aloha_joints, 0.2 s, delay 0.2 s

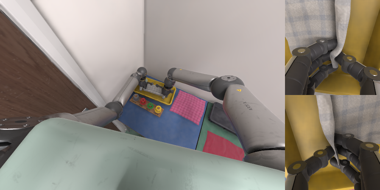R joints 74 9 -112 58 -58 -6 154, 605 -81 28, 10 -1 -99, 97 -21 10, 0, tips 0 -5 143, 23 6 145, 0 13 147, -23 1 144. L joints 31 -3 -9 58 -15 -83 12, 648 127 29, 10 -2 -99, -97 22 -10, 0, tips 0 12 143, 23 1 145, 0 -6 146, -23 5 145. Torso joints 866. Base. Camera 123 15 778, 51 11 -85, 22 -98 0
[0.536, -0.059, -0.161, 1.020, -0.268, -1.449, 0.218, 0.00, 0.000, 0.012, 0.143, 0.023, 0.001, 0.145, 0.000, -0.006, 0.146, -0.023, 0.005, 0.145, 1.291, 0.150, -1.948, 1.006, -1.016, -0.110, 2.685, 0.00, 0.000, -0.005, 0.143, 0.023, 0.006, 0.145, 0.000, 0.013, 0.147, -0.023, 0.001, 0.144, 0.866, 0.000, 0.000, 0.000]

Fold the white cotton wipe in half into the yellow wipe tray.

[0.538, -0.059, -0.161, 1.018, -0.268, -1.449, 0.218, 0.30, 0.000, 0.035, 0.145, 0.023, -0.030, 0.147, 0.000, -0.030, 0.147, -0.023, -0.029, 0.147, 1.293, 0.154, -1.946, 1.013, -1.019, -0.112, 2.688, 0.30, 0.000, -0.033, 0.146, 0.023, 0.032, 0.147, 0.000, 0.034, 0.147, -0.023, 0.031, 0.147, 0.866, 0.000, 0.000, 0.000]
